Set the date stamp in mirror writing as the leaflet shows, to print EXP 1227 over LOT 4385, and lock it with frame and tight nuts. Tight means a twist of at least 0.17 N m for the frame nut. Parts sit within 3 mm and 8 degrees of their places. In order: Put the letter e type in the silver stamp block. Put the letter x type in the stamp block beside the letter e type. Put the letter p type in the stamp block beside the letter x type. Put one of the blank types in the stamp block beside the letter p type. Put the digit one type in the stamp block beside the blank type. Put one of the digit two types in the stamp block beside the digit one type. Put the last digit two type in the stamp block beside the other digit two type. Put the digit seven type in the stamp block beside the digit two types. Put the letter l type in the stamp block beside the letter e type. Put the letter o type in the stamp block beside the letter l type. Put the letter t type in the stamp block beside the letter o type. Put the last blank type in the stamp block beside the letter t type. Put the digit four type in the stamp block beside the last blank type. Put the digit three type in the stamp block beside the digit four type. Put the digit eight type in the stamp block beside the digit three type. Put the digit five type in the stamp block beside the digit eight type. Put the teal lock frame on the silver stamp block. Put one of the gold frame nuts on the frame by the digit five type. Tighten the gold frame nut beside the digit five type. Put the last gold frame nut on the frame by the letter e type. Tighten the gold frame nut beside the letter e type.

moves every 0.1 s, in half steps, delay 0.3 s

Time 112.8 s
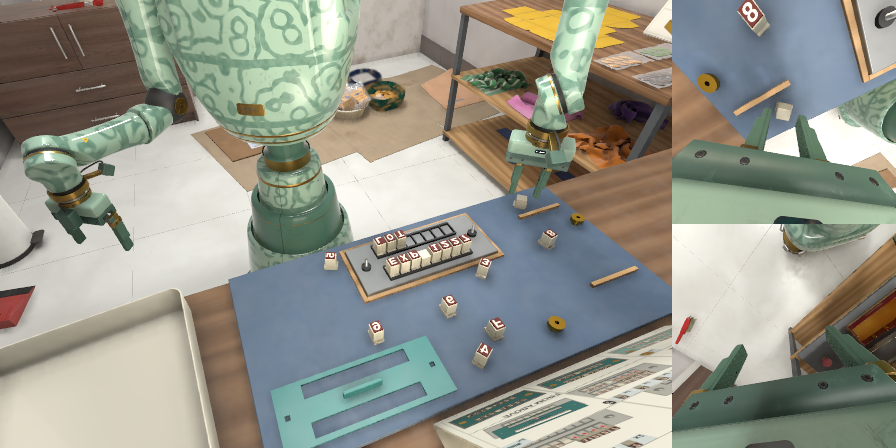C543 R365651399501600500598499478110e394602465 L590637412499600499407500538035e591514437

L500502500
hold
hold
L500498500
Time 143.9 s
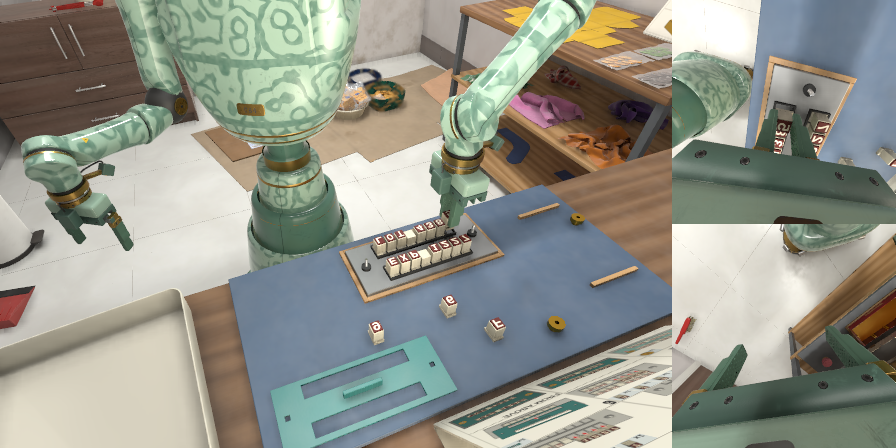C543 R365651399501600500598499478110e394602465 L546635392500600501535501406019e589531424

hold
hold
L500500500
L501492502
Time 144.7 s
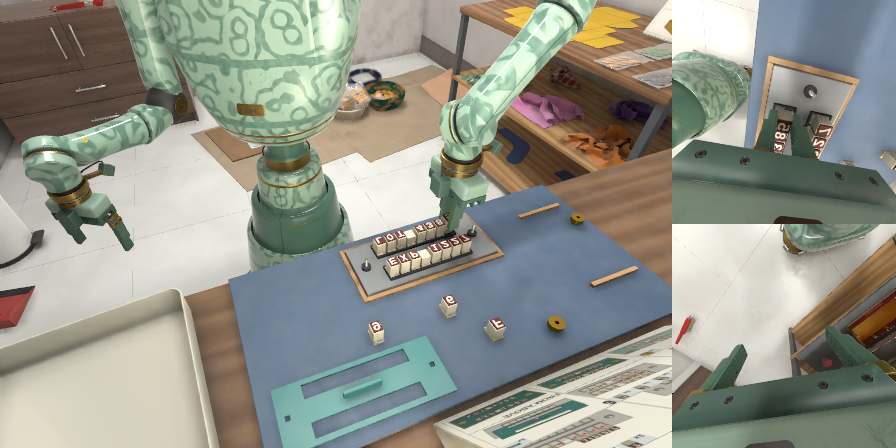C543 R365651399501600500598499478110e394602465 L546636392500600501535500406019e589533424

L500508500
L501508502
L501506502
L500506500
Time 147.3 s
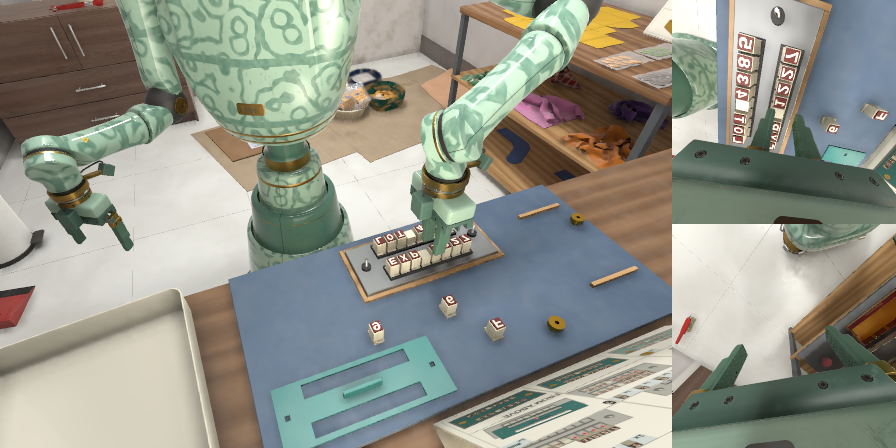C543 R365651399501600500598499478110e394602465 L533629368500600501536501407026e581549414

L443502404
L442504402
L441506404497502499497e408502431
L441508404e400492431
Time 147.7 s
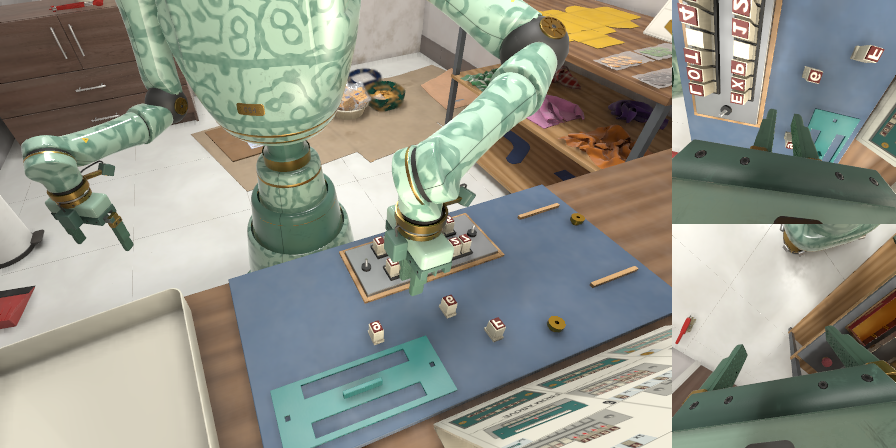C543 R365650399501600500598499478110e394602465 L520629347499600501535501406022e566560400

L445508405
L455510420
L469512447e421486468
L486512471497500499500e454488482
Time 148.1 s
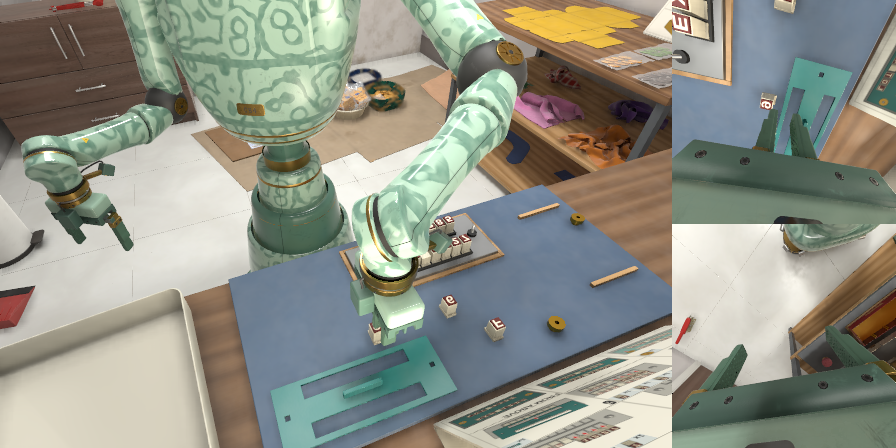C543 R365651399501600500598499478110e394602465 L508630326499600501534501406019e546561385

L498506488e483494493
Le498500501
hold
hold
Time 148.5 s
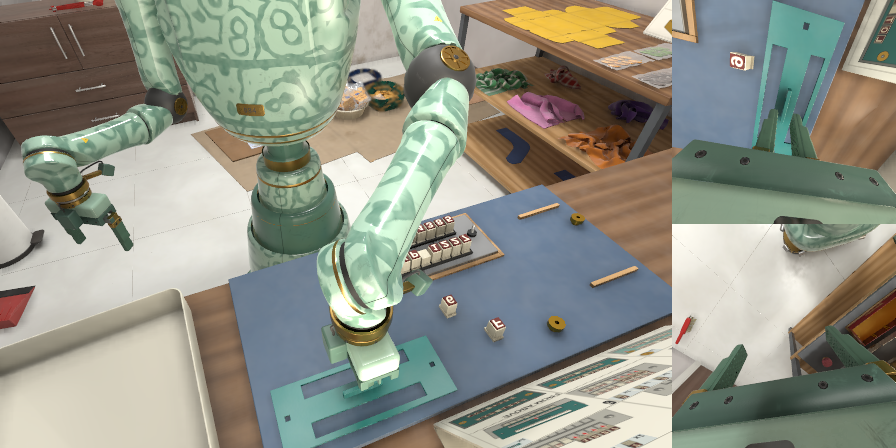C543 R365651399501600500598499478110e394602465 L500633313499600501534501406019e528558377

L501518502
L501534502
L501542502
L500536500
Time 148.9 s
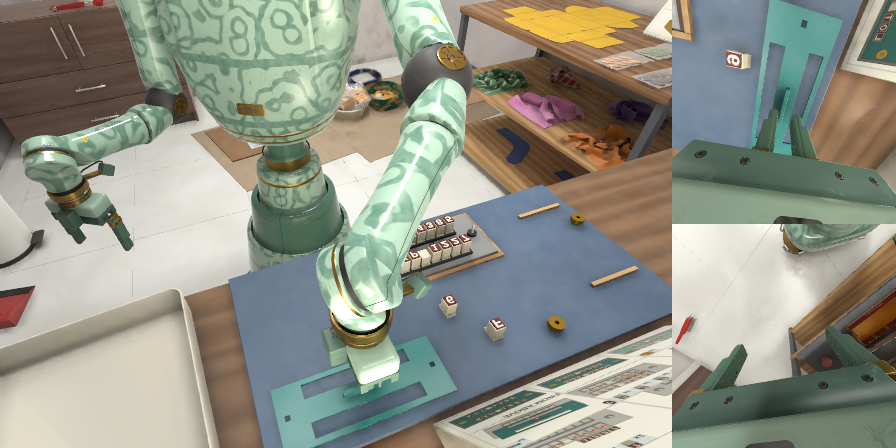C543 R365651399501600500598499478110e394602465 L501633313499600500534500406019e528558377

L498526501
L500514500
L500508500
L501502502500500500481
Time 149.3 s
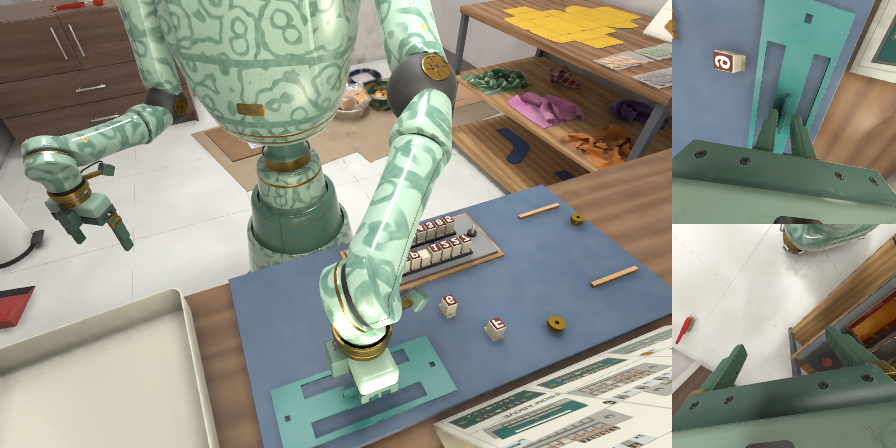C543 R365651399501600500598499478110e394602465 L501641313499600500534500406019e522561377

hold
hold
hold
L502496499
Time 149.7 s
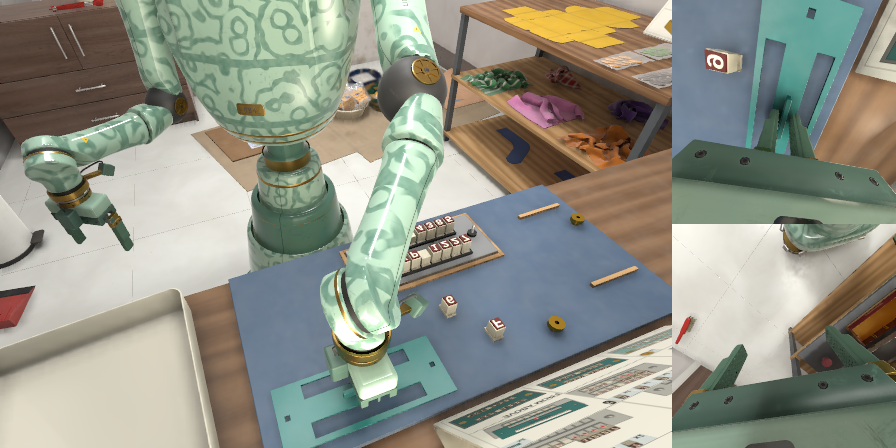C543 R365651399501600500598499478110e394602465 L500643313499600500534500406005e520562377

L502484499
L500466500
L500448500
L501438502
L507450514
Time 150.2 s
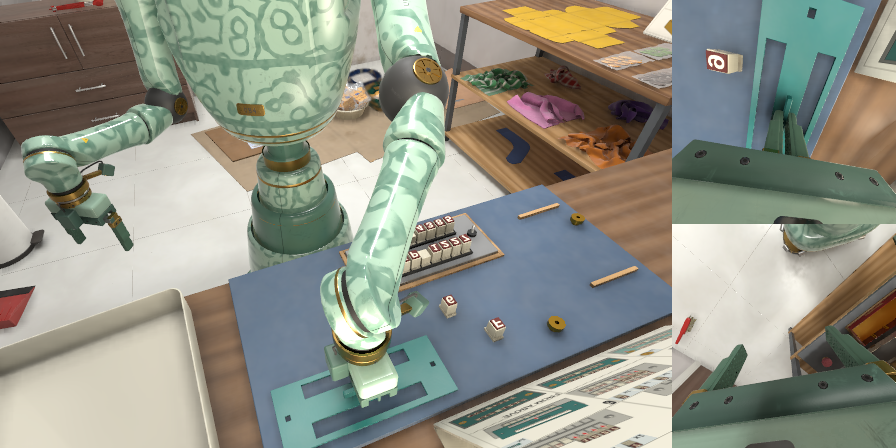C543 R365651399501600500598499478110e394602465 L501642313499600500534500406005e521561377

L516470533
L531482563
L544484590
L553486609
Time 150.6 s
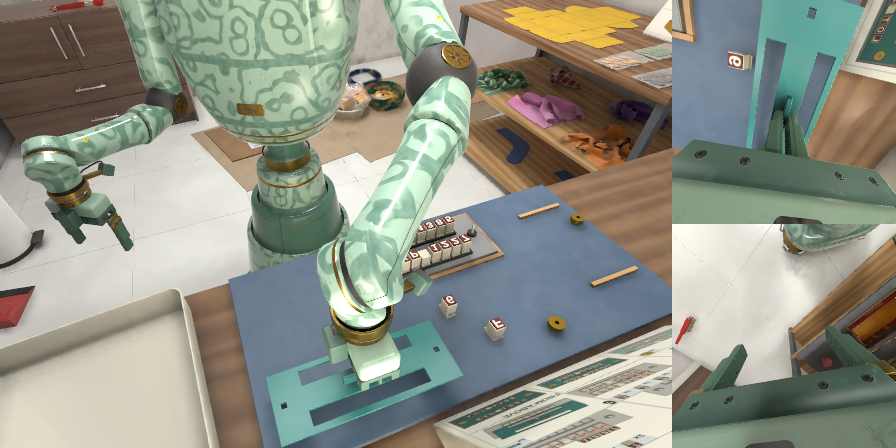C543 R364651399501600500598499478110e394602465 L501631314500600500534500406005e531558377

L555490614
L554494617503498501500
L554496617
L555498614
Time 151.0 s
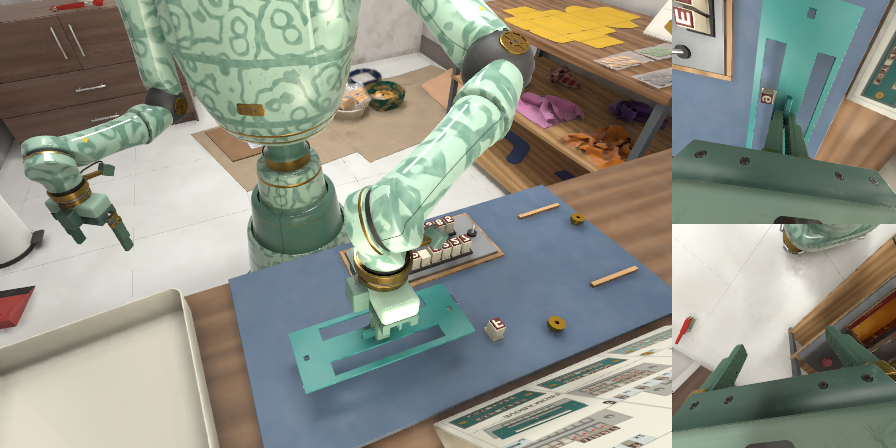C543 R365651399501600500598499478110e394602465 L509628331500600499534499406005e553558387

L554500612
L554504610
L549508604502498499500
L537510580
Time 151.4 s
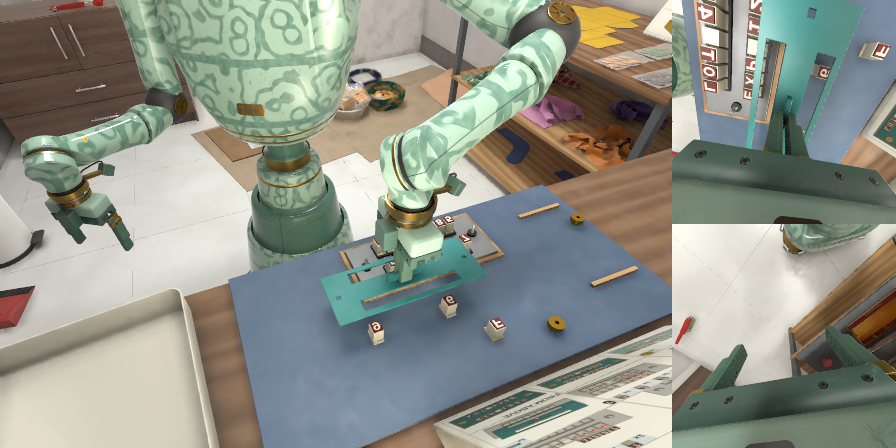C543 R365651399501600500598499478110e394602465 L520627356499600500535500406005e572553402

L524510549
L512506521
L503502508
hold
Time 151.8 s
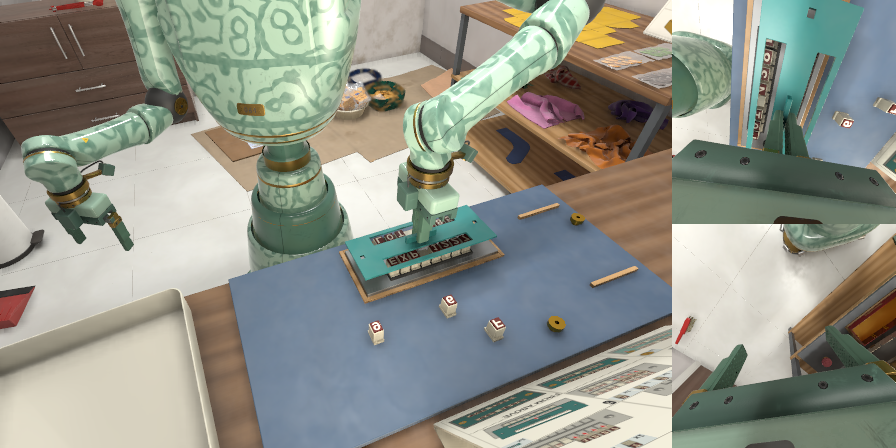C543 R365650399501600500598499478110e394602465 L530628376500600500536500407005e583544415

hold
hold
L500504500
L500508500
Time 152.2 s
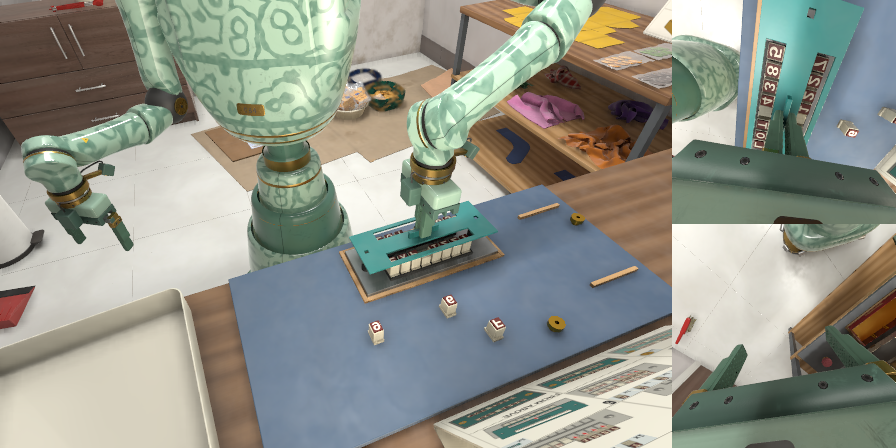C543 R365651399501600500598499478110e394602465 L531629379500600500536501407005e584543416

L500510500
L500510500500502500500
L500510500
L500510500
L501510502
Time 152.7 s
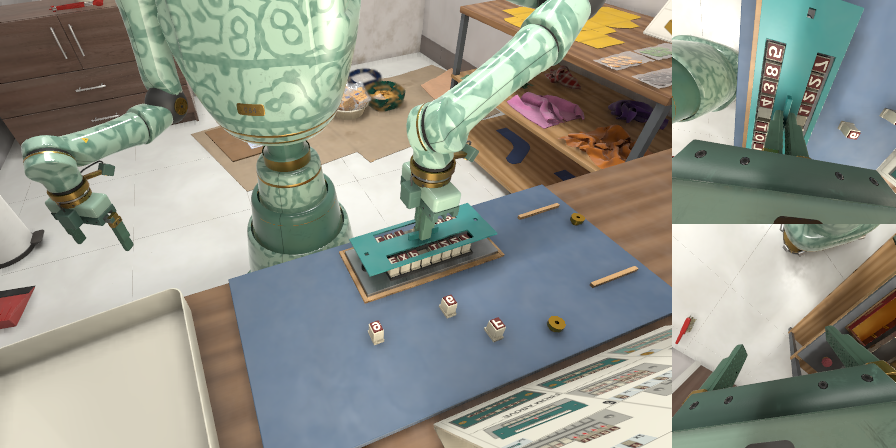C543 R365651399501600500598499478110e394602465 L531631379500600501536501407005e584544416

L501510502
L498510501
L498510501
L500510500
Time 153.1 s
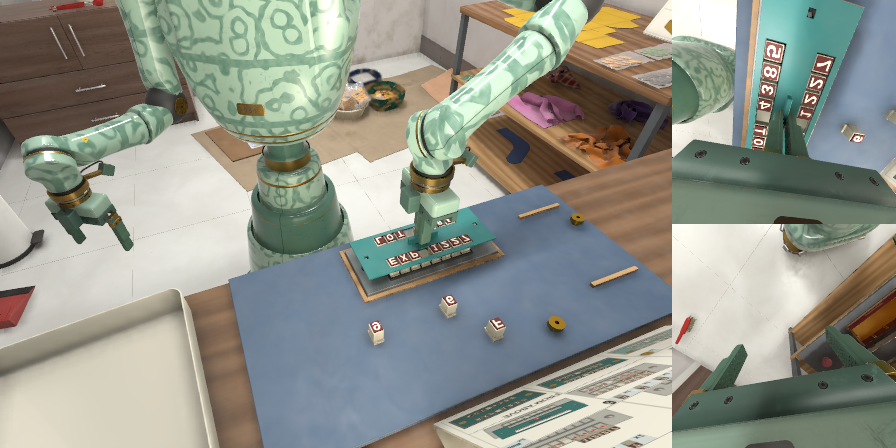C543 R365651399501600500598499478110e394602465 L531634379500600501535501406005e583546416

L500510500
L500510500
L501508502
L501504502
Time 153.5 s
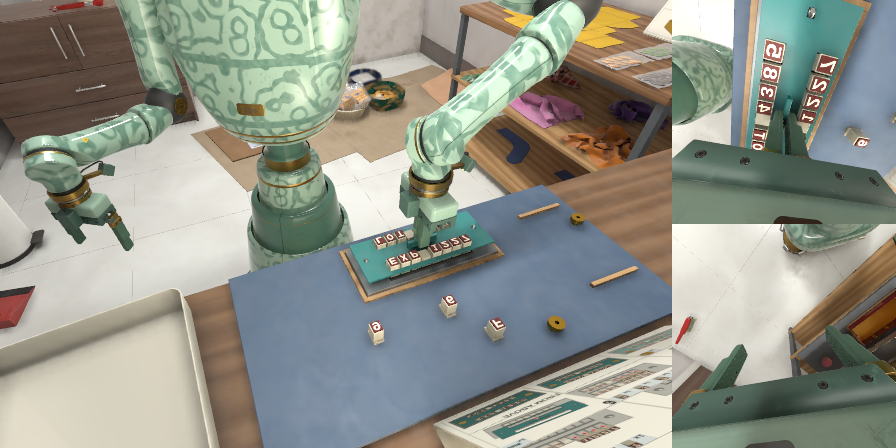C543 R365651399501600500598499478110e394602465 L531636379500600501535501406005e583547416

hold
hold
L500500500500500500510
L500500500500500500508
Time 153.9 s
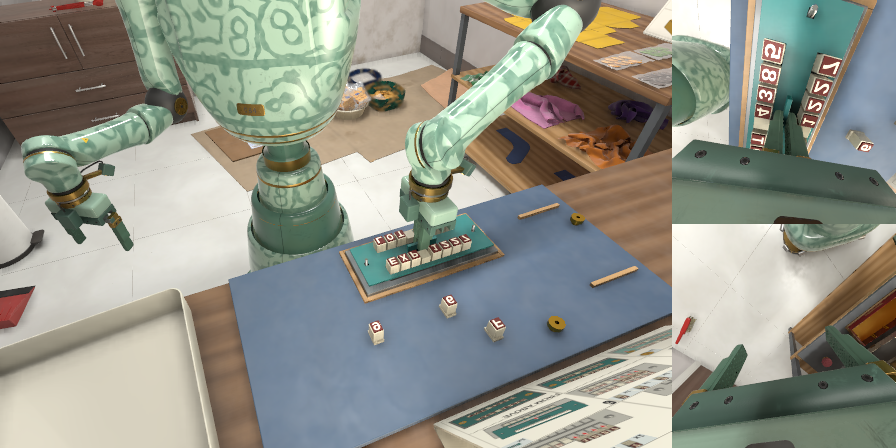C543 R365651399501600500598499478110e394602465 L531638379500600501535501406005e582548416

hold
hold
L500498500
L500488500
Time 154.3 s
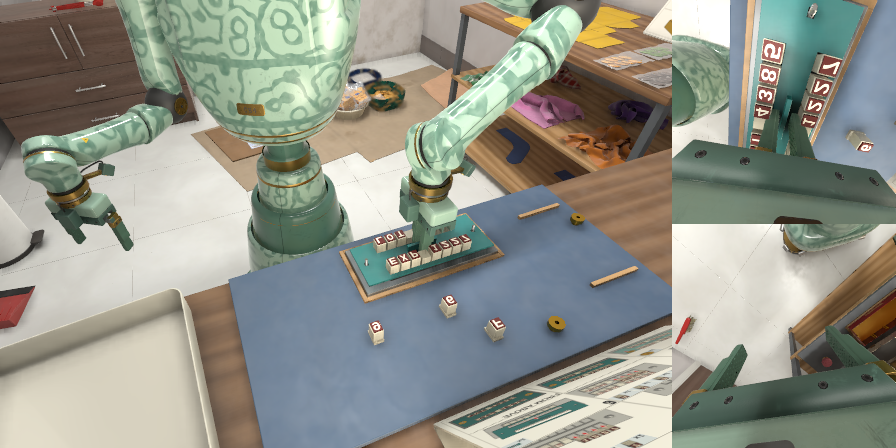C543 R365651399501600500598499478110e394602465 L531638379500600501535501406013e582548416

L500478500
L500468500
L500466500500500500505
L508472493
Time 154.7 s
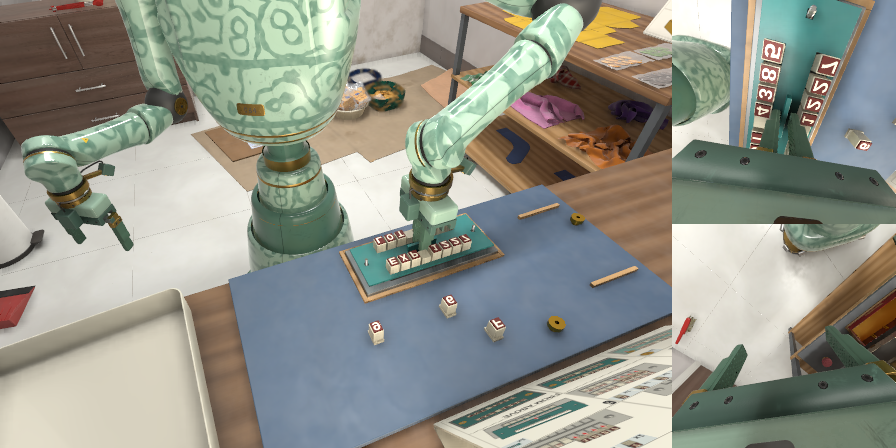C543 R365651399501600500598499478110e394602465 L531637379500600500535501406013e582548416

L521480482500498500511
L544488461
L564492441500498500516
L575494431500496500500
